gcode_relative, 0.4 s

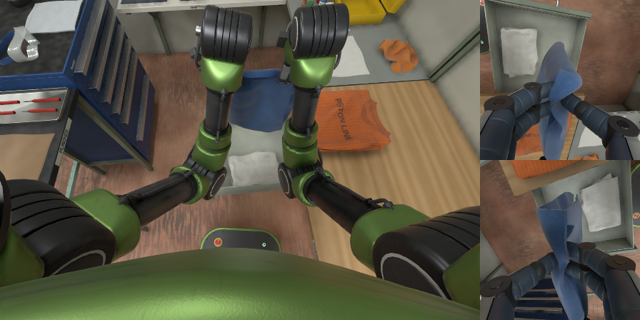R 548 -94 1157, 23 7 -97, -97 7 -22, 1, tips 0 -9 142, 12 9 145, -12 9 145. L 532 44 1157, 23 -5 -97, 96 18 22, 1, tips 0 9 143, 12 -9 145, -12 -9 145. Base. Head 3 66. Camera 95 3 1590, 40 2 -91, 5 -100 0

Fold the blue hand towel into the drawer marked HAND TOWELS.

T1 G91 G1 X-0.4 Y0.1 Z0.2 A0.0 B0.0 C0.0 S0.0
T2 G91 G1 X-0.4 Y0.1 Z0.2 A0.0 B0.0 C0.0 S0.0
